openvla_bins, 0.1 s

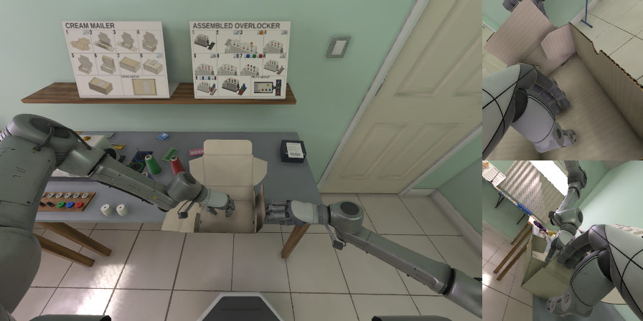R 126 217 622, -60 42 68, -78 -51 -37, 56, tips 13 15 134, 25 87 135, 7 87 135, -11 87 131. L -84 222 716, 1 62 78, -100 2 0, 34, tips 14 -25 134, 25 -75 135, 6 -74 135, -11 -75 131. Base. Head 0 46. Camera 1448, 0 -70 -72

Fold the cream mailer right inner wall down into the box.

117 128 126 125 143 142 151 128 127 128 128 129 128 128 129 128 128 129 128 128 128 128 128 128 128 99 128 128 128 128 128 128 128 128 128 128 128 128 128 128 128 128 128
